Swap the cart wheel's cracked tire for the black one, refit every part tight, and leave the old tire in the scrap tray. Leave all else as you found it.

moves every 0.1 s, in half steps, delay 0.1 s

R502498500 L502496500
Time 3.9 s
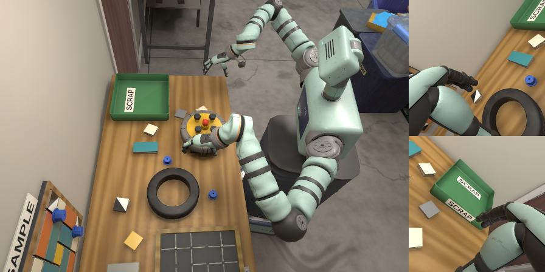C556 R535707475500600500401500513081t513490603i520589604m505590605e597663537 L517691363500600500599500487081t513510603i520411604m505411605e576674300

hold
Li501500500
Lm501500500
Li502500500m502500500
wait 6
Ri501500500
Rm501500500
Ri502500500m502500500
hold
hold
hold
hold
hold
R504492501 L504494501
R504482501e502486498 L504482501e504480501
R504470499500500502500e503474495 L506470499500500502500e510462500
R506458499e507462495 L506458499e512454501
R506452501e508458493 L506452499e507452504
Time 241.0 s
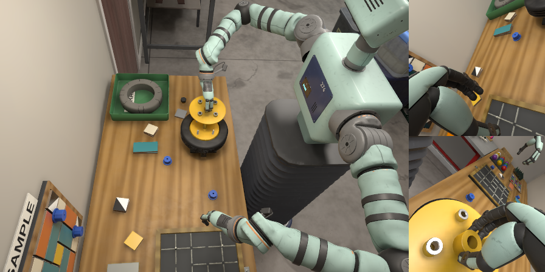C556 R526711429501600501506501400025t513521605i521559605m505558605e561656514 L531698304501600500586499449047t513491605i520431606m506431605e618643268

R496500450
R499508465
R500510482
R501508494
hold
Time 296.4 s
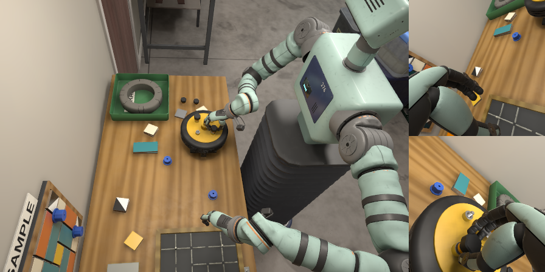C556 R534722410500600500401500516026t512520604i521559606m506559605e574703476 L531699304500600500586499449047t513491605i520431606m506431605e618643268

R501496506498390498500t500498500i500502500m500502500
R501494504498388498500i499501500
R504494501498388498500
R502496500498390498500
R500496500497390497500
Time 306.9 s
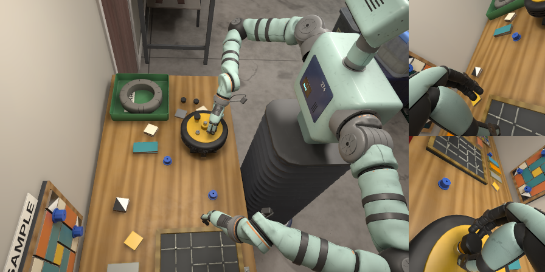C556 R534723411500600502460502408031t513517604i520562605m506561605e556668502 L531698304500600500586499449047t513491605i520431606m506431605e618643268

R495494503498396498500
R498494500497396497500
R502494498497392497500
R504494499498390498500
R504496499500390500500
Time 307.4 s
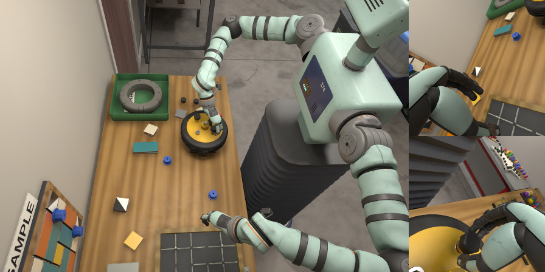C556 R533722410500600500557500418032t513517604i520562605m506561605e548660494 L531698304501600500586499449047t513491605i520431606m506431605e618643268

R502496500500390500500
R502496500500390500500
R504498501502390500500
R504498501502390500500i500499500m500499500
R503498503502392502500t500505500i500495500m500495500
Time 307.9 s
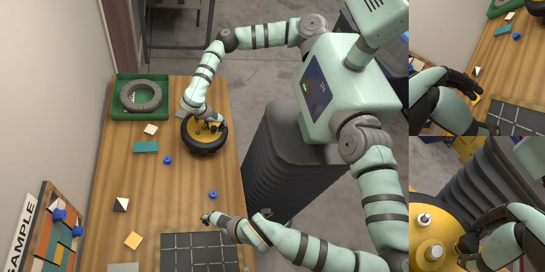C556 R534722410500600499600500509032t513517604i520562605m506561605e541659470 L531699304501600500586499449047t513491605i520431606m506431605e618643268

R503496505502392502500
R502496502502420502500i500494500m500495500
R502498502502466502500t500501500i500499500m500495500
Rt500502499i499497499m500498499
Rt501508498i499495498m500497498
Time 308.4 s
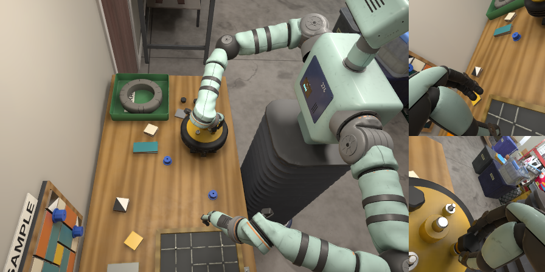C556 R534722410500600500573500569024t513521604i521558606m506556606e540657457 L531698304500600500586499449047t513491605i520431606m506431605e618643268

Rt501511497i499494498m499496498
Rt501512497
Ri499493498m500495498
R502496502500530500500i499493499
R502496502500574500500
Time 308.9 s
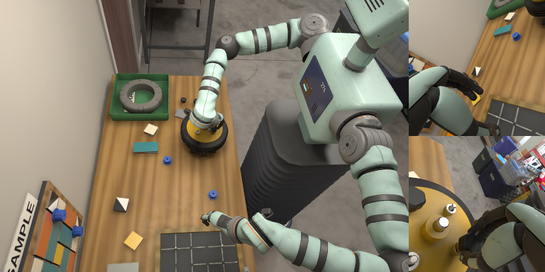C556 R534722410500600500575500566021t512523604i520557605m505556605e540657457 L531699304500600500586499449047t513491605i520431606m506431605e618643268

R499498504500600500500
R499498504500608500500
R501498504500610500500
R501498504500610500500
R501498504498608502500e521508591
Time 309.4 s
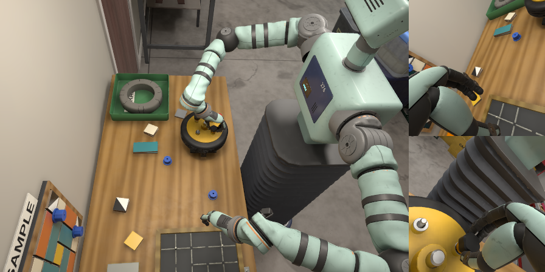C556 R533722410500600501597500476021t511523604i520557606m506556605e541660472 L531698304500600500586499449047t513491605i520431606m506431605e618643268

R501498504498608502500
R501498504500610500500
R501498504500610500500
R501498504500608502500
R503500505500606502500
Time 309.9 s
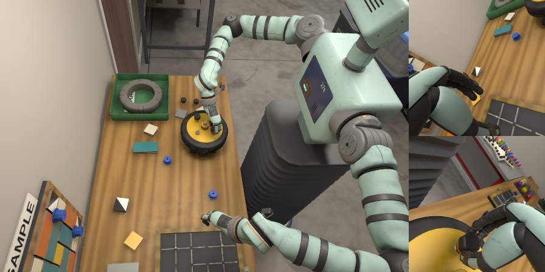C556 R533722410500600502527502404021t512523604i521557606m506556605e549660495 L531698304500600500586499449047t513491605i520431606m506431605e618643268

R505500503498604502500e533532536
R506498501498606502500
R503498503500608502500t504511497
R504498501500610502500
R504498501499612504500e519586449
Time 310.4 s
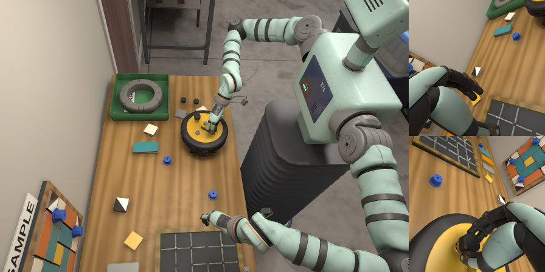C556 R534722411502600501433502426021t512523604i521557606m505556605e556668502 L531698304501600500586499449047t513491605i520431606m506431605e618643268

R504498501499612504500
R502498498500610502500
R502498498502608502500
R502496498503580503500t501506499i499497499m500498499
R502496498502536502500t500501500i500501500m500501500
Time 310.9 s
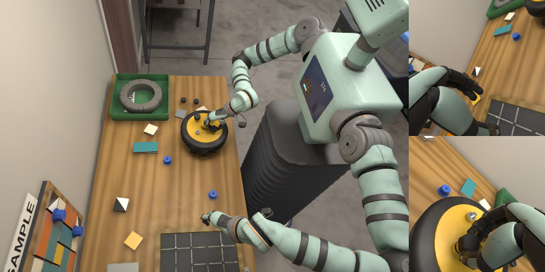C556 R534722411501600499402502518021t513522604i520557606m505556604e563693482 L531698304500600500586499449047t513491605i520431606m506431605e618643268

Rt501500500m500501500
R502496502502502502500t502499500i500502500m500501500
R502498502502476502500t501498500i500502500m500502500e482480525
R502498502500432500500t501498500i500503500m500503500
R502496502500400500500t500498500
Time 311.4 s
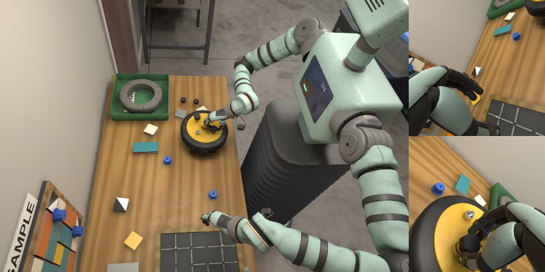C556 R534722410500600500401500513027t513520604i520560606m505559605e566696478 L531699304500600500586499449047t513491605i520431606m506431605e618643268

R499496504498390500500i500502500
R501496504498390498500m500501500
R503496503498388498500t500499500
R502496500498390500500
R500494500498392500500
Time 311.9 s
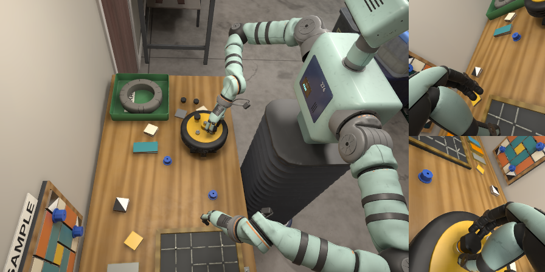C556 R534723411501600502438502421031t513518604i520562606m505561605e557673501 L531698304500600500586499449047t513491605i520431606m506431605e618643268

R498494502498394498500t500499501
R496496501498398498500e469456475
R498494500498396500500t500499500m500501500
R502494498498392500500
R504496499498390498500
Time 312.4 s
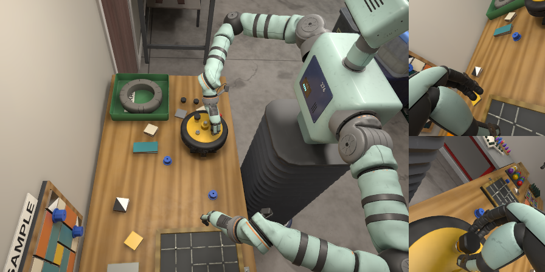C556 R533722411499600501533502406032t512517605i520562606m505561605e550658498 L531699304501600500586499449047t513491605i520431606m506431605e618643268

R504496499498390498500
R502496498500390498500
R502496500500390500500
R504496501502390500500
R504498501502390502500
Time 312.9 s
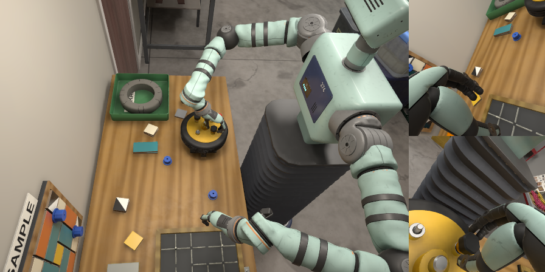C556 R533722410500600499598499482033t512517604i520562606m505562605e542660476 L531699304501600500586499449047t513491605i520431606m506431605e618643268

R503498503502390502500t500504500i500494499m500496500
R503498505502392502500
R502496502502408502500t500504500i500495500m500496500
R502496502502452502500t500504500i499501500m500496500
Ri499501500m500496500
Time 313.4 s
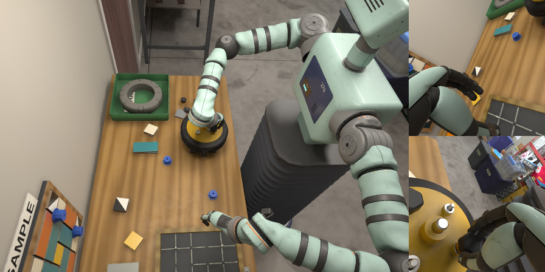C556 R534722410500600499574500567025t513521604i521559606m505558605e540657458 L531698304500600500586499449047t513491605i520431606m506431605e618643268

R499498504502498500500t500499500i499499500m500501500
R499498504502516500500t500504499i500496499m500499499
R502498502500560500500t501509498i500494499m500496498
R502498502500594502500t501512497i499493498m500494498
R501498504500606502500t502512497i499493498m500494498
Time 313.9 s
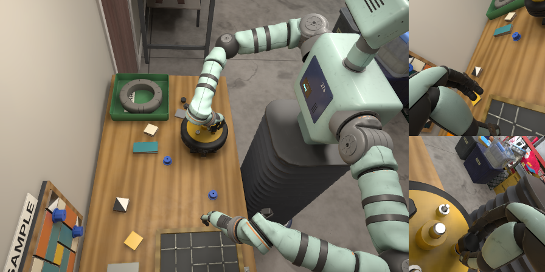C556 R534722410500600500590500544022t512522604i520558605m506557605e540657459 L531699303500600500586499449047t513491605i520431606m506431605e618643268

R501498504498608500500
R502498502498610500500e513510583
R502498502500610500500
R501498504500608500500t503511497
R501498504498608500500
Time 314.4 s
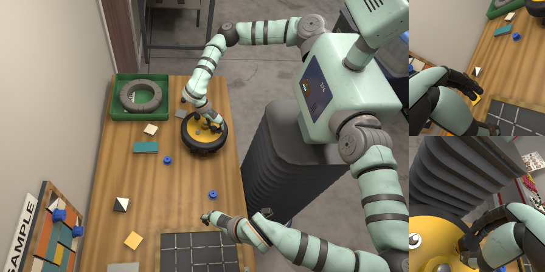C556 R533722410500600501583501444022t512523604i520557605m506556604e543660481 L531698304501600500586499449047t513491605i520431606m506431605e618643268

R501498504498610502500
R503500505500608502500
R503500505500604500500
R505500503498600500500e521502533
R506500501498602502500e535552526
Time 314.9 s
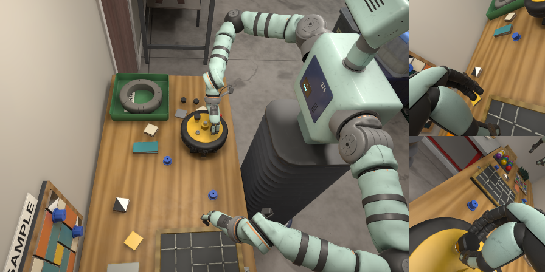C556 R533722411500600502496502400021t513523604i520558605m506556604e550657500 L531698304500600500586499449047t513491605i520431606m506431605e618643268

R506500501500606502500
R504498501500610502500
R504498501500612502500
R504498501499612504500
R502498500501610504500
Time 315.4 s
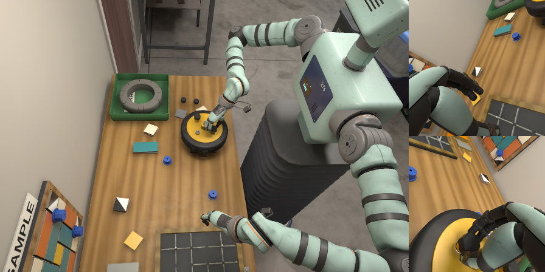C556 R534722411502600500412502452022t512523604i520557605m506556604e557675499 L531698304500600500586499449047t513491605i520431606m506431605e618643268

R502498498502608502500
R502498498502598502500t502508498i499496499m500497499
R502496500502556502500t501503500i500499500m500499500
Rt501500500i500501500m500501500
R502498500502502502500t501499500i500502500m500501500
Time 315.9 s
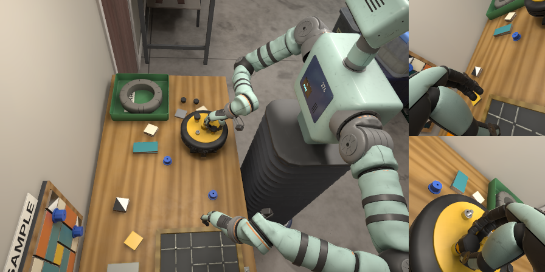C556 R534722411501600499404501526023t512521604i520557605m506557605e566696477 L531699303501600500586499449047t513491605i520431606m506431605e618643268

Rt501499500i500502500m500502500
Rt500498500i500502500m500502500
Ri500501500
R502496502500490500500e494492511
R501498504500450500500t500499500m500502500e472458555
R501498504500410500500t501498500i500501500
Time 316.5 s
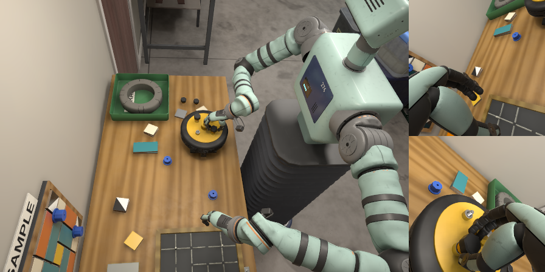C556 R534722410501600500403501524028t512519604i520560605m506559605e566696477 L531699304500600500586499449047t513491605i520431606m506431605e618643268

R501496504498392500500
R501496504498388500500
R502496502498388500500i500501500
R502496500498390498500
R502494500498392498500
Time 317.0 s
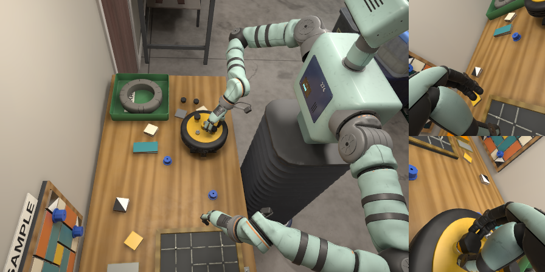C556 R534723411500600501425501433031t513517604i520561605m506561605e558674500 L531698304501600500586499449047t513491605i520431606m506431605e618643268

R500494502498394498500
R496496501498396498500
R496496501498398500500
R500494500496396499500
R502494498498392498500
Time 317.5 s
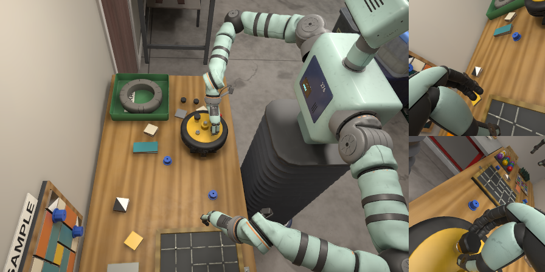C556 R533723411499600502516502401031t513517604i520561605m506561605e550658499 L531699304501600500586499449047t513491605i520431606m506431605e618643268

R504494499498390498500
R504496499500390498500
R502496498500390500500
R502496500500390500500
R503498503502390500500
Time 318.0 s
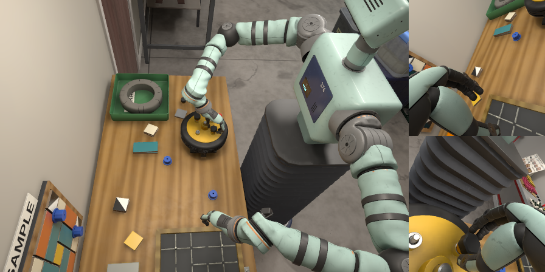C556 R533722410500600499593500464031t513517604i520561605m506561605e542660478 L531699304501600500586499449047t513491605i520431606m506431605e618643268

R503498503502390502500t500502500i500499500m500499500
R503496503502392502500t500504500i500496500m500496500
R502496502502398502500t500504500
R502498502502434502500t500504500i500496500m500496500
Rt500503500i500501500m500501500
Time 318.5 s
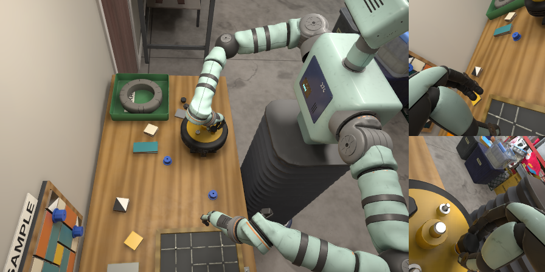C556 R534722410500600499579500561026t513520604i520559605m506558605e540657459 L531699304501600500586499449047t513491605i520431606m506431605e618643268

Rt500499500m500501500
R499498504502504500500t500504499i499498500m500498500
R502498502500540500500t501509498i499495499m499495499
R502498502500584500500t501512497i499493499m499493498
R502498502500606500500
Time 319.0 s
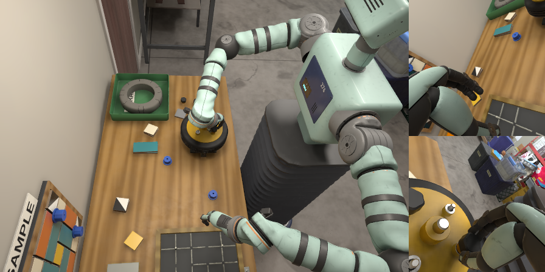C556 R534722410500600500581500559023t513522604i520558605m506558605e540657458 L531699304501600500586499449047t513491605i520431606m506431605e618643268

R501498504500610500500t501512497i499494499m500494498
R501498504500608500500e511508580
R502498502500608502500
R502498502500610502500
R503498503498610500500
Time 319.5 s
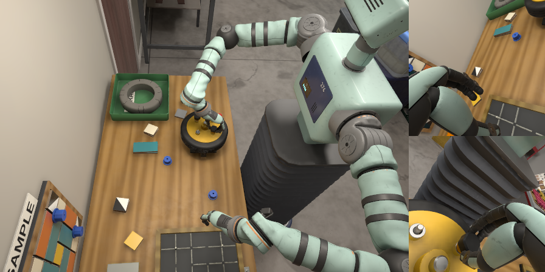C556 R533722410499600501592501461021t512523604i520557605m505556605e542659478 L531698304500600500586499449047t513491605i520431606m506431605e618643268

R502498502498608500500
R501498504500608502500
R501500504500604502500
R503500503498598502500
R506500501500600500500e530534531
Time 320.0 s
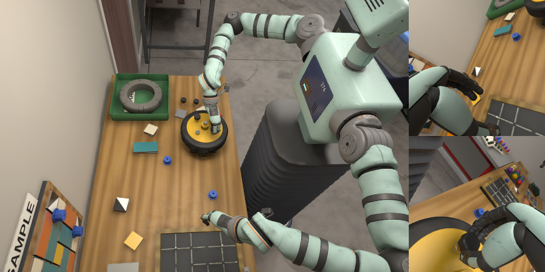C556 R533722411500600502513502401021t512523604i520558605m505556605e550658499 L531698304500600500586499449047t513491605i520431606m506431605e618643268

R506500501500606500500
R503500503500610502500
R502498500500610502500t504512497i499494498
R502498500500610502500
R502498500502610502500
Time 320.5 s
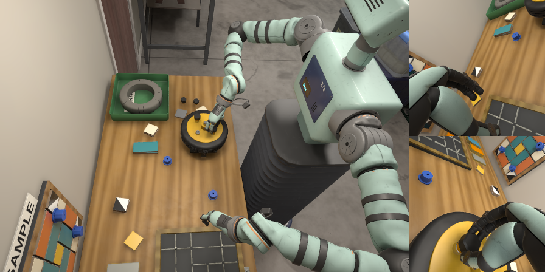C556 R534722411502600500423501436021t511523604i520557605m505556605e557673500 L531698304501600500586499449047t513491605i520431606m506431605e618643268

R502498500503610503500
R502498500503608503500t502511497i499494499m500495499
R502496500502574502500t501505499i499498500m500498500
R502496500502528502500t499500500i500501500m500501500
Rt500499500i500501500m500501500
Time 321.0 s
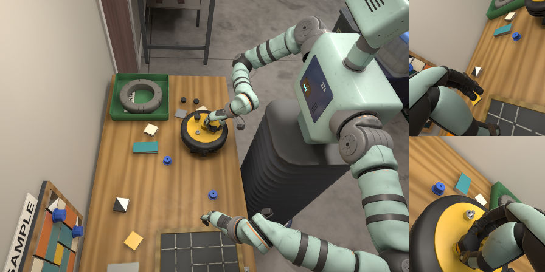C556 R534722410501600499403501525022t512522604i520557605m505556605e565695478 L531699303501600500586499449047t513491605i520431606m506431605e618643268

R502498502t501499500i500502500m500502500
R502498502502468500500t501498500i500502500m500502500e485478530
R502498502502422500500t501498500i500503500m500503500
R502498502500396500500i500501500
R499498504500390500500t500498500
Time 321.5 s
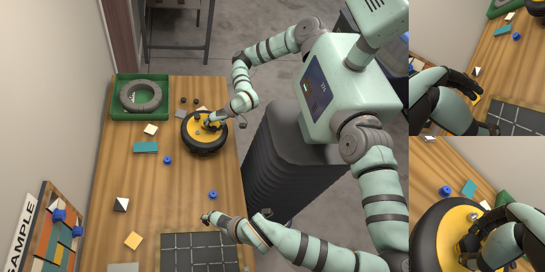C556 R534723410500600500400500500028t512520604i520560605m505559605e562690485 L531699303500600500586499449047t513491605i520431606m506431605e618643268

R501496504500388498500m500501500
R502496502498388498500i500501500
R502496500498390498500
R502496502498394498500
R498496502498396500500t501499500
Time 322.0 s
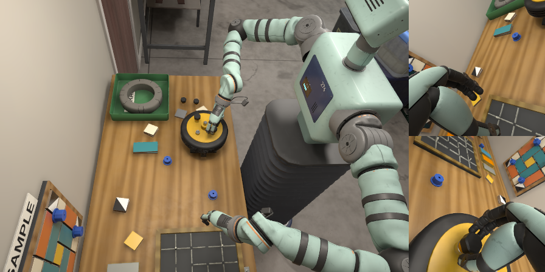C556 R534723411500600502450502413031t512518604i520561605m505561605e556667502 L531698304500600500586499449047t513491605i520431606m506431605e618643268

R496494501498396500500e469462471
R498494500498394498500
R502494500498392498500
R502494498498390498500
R502496498498390498500
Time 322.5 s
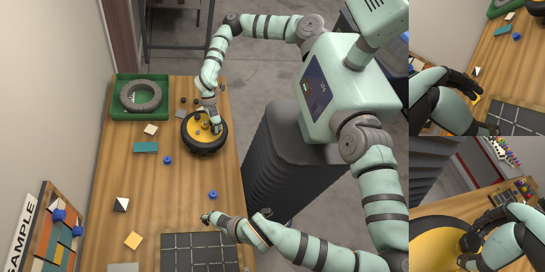C556 R533723411499600501546501411032t513517604i520562605m505561605e548659494 L531699304501600500586499449047t513491605i520431606m506431605e618643268

R504496499498390500500
R504496501500390500500
R502496500502390500500
R504498501502390500500
R503498503502408500500t500505500i500496500m500495500
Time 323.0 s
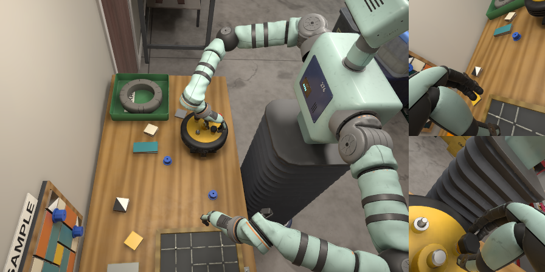C556 R533722410500600499600500496032t513517604i520562605m505561605e541659470 L531699304501600500586499449047t513491605i520431606m506431605e618643268

R502496502502442502500
R501496504502470502500i500496500m500495500
R501498504500490500500t500504500i500501500
R501498504500500500500t499500500i499500500m500499500
Rt500505499i499497500m500497499
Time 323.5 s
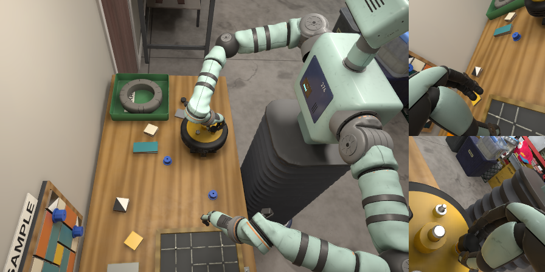C556 R534722410500600500590500544024t513521604i520559605m505557606e540658461 L531698304500600500586499449047t513491605i520431606m506431605e618643268

R502498502t501510497i499494499m500495498
Rt501509498i500496499
Rt501509498i500495499m500494498
R502498502500526500500t501513497i500493499m500493498
R502498502500570500500t501514496i499493498m500492497e500500539
R501498504500598500500t502514496i499492498
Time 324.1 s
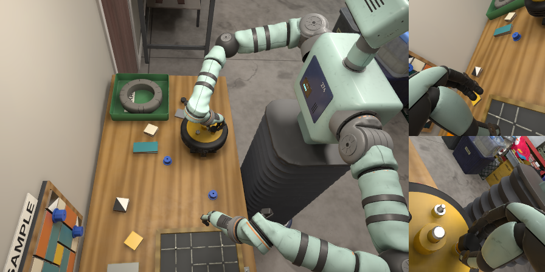C556 R534723410500600500593500536021t513523604i520557605m505556605e540658462 L531699304500600500586499449047t513491605i520431606m506431605e618643268

R501498504500608500500t502516495i498491498m500491497
R501498504500610502500t503519494
R501498504500608502500t503520493i498489497m500489496
R501498504498608500500
R503498505498610500500
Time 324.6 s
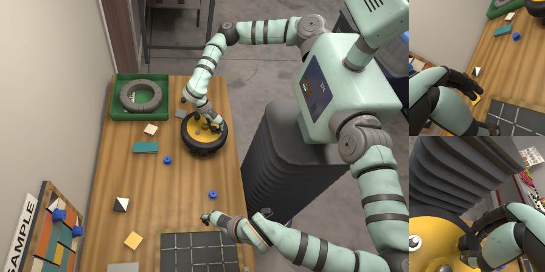C556 R533723410499600501581501441021t512523604i520557605m505556605e544660484 L531698304500600500586499449047t513491605i520431606m506431605e618643268

R503498505500608502500e526478569
R501500504500604502500
R503498503498582500500t502511497i499494499m500494498
R503498503496540499500t499501500i500499500m500499500
Rt499499500i500501500m500501500
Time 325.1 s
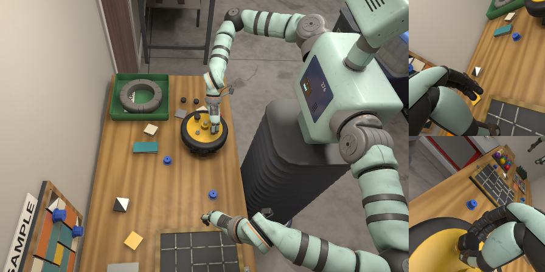C556 R533723411500600501498501400021t513523604i520557605m505556605e550655500 L531698304500600500586499449047t513491605i520431606m506431605e618643268

Rt500499500i500502500m500502500
R504498501500486500500t501508499i499495499m500496499
R504498501502456500500t502514497i499491498m500493498
R502496500500446500500t502517496i499490498m500491497
hold
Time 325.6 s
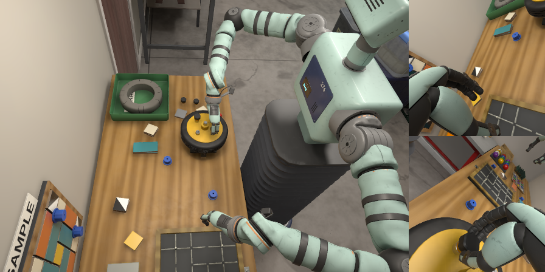C556 R533723411500600501509501400022t513523604i520558605m505556605e549655499 L531698304500600500586499449047t513491605i520431606m506431605e618643268

hold
R503498503500498502500
R503498503502516500500
R503498505502556500500e506488518
R505500503500584500500t502518494i498491497m499491497e522518529
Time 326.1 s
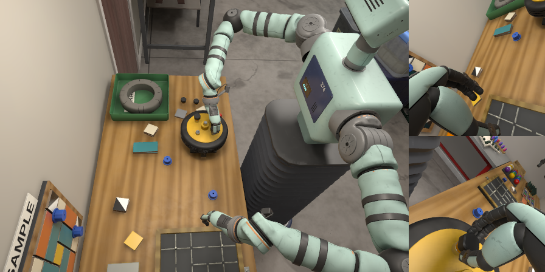C556 R533723410500600501517501401021t512523605i521557606m506556605e549655498 L531698304501600500586499449047t513491605i520431606m506431605e618643268

R505500503500596500500t502520493i498489497m499490496e533560526
R503498503500604502500t504522492i498489497m499489496
R503498503500608502500
R502498502498610502500
R502498500499612504500
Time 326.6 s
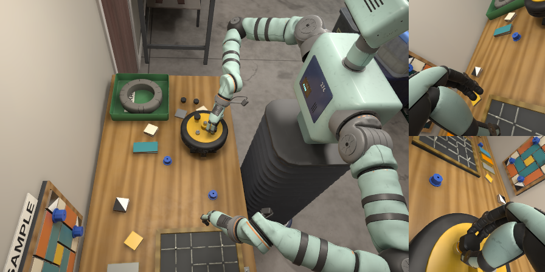C556 R534723411501600501433502426020t511524604i520557606m505556605e555668501 L531698304501600500586499449047t513491605i520431606m506431605e618643268

R502496500502612502500
R502498500502608502500
R502498500502600502500
R502496502502562502500
R502496500502522502500t508516496i498492498m500492497
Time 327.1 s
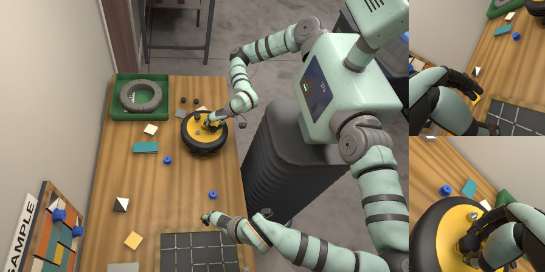C556 R534723411501600500402501519019t507524604i521556605m504555605e562692480 L531699304501600500586499449047t513491605i520431606m506431605e618643268

Rt504505499i499497499m500497499
R502496502t502499500i500501500m500501500
Rt502498500i500502500m500501500
Rt502498500i500502500m500502500
Rt502498500i500502500m500502500
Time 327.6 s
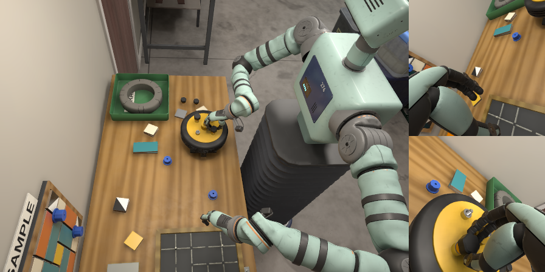C556 R534723411500600500404500528022t506522604i521558606m505557606e564695477 L531698304501600500586499449047t513491605i520431606m506431605e618643268

Rt502495501i500505500m500506500
Rt503495501
Rt503496501i499503500
Rt503498500m501501500
hold
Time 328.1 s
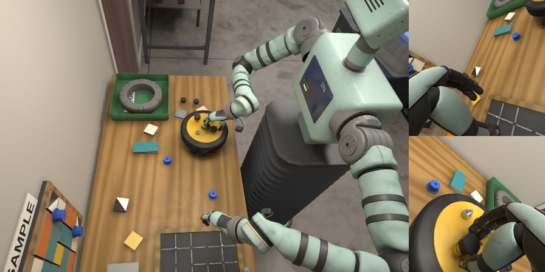C556 R534723410500600500404500528034t510516605i520563606m505563606e564695477 L531698304501600500586499449047t513491605i520431606m506431605e618643268

Rt502500500e526524491
Re551546480
Re556548475
Re545536479
hold
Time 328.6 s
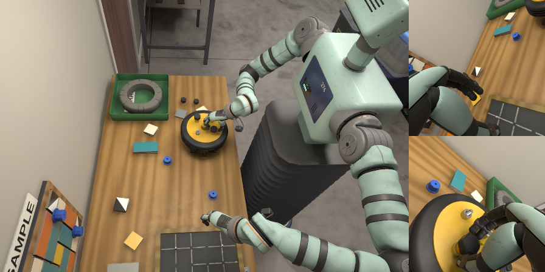C556 R534723410501600500404501528034t513516605i520563606m505563606e573703473 L531699304501600500586499449047t513491605i520431606m506431605e618643268

hold
hold
R502486502500508502500
R502474500500516502500t500499500m500501500
R504468499498516500500e551530433
